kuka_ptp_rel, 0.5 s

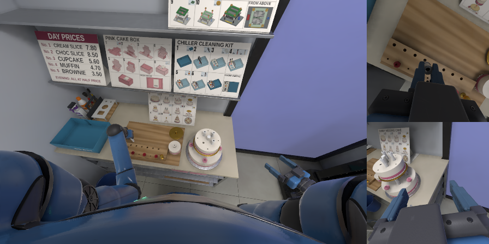R joints 78 -1 107 70 -111 -80, 331 -464 291, 81 42 -41, 46 -89 0, 94. L joints 27 3 104 5 -88 -14, 486 404 179, 34 8 -94, 22 -98 -1, 17. Torso joints 845. Base. Camera 102 5 940, 58 4 -82, 7 -100 0

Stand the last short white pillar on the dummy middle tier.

R: PTP_REL {A1 -0.03, A2 0.03, A3 -0.06, A4 -0.02, A5 0.03, A6 -0.01}
L: PTP_REL {A1 -16.36, A2 -4.74, A3 12.16, A4 -2.49, A5 -7.31, A6 7.29}
L: GRIP(0.3)
